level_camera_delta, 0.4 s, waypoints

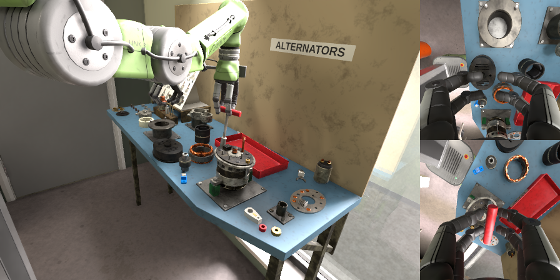R 58 236 718, 0 100 0, 31 0 95, 21, tips 19 -17 145, 18 20 146, -18 18 146, -18 -19 146. L -167 306 957, 0 100 -1, 82 0 58, 22, tips 18 19 131, 18 -19 130, -18 -18 130, -18 18 130. Base. Camera 500, 2 43 90, 100 -4 0

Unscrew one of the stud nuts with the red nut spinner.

R500500500500389500498t500500500i500499499m500500500r500502499 L500500500500500500499t500500500i500500500m500501500r500499500 B500500500
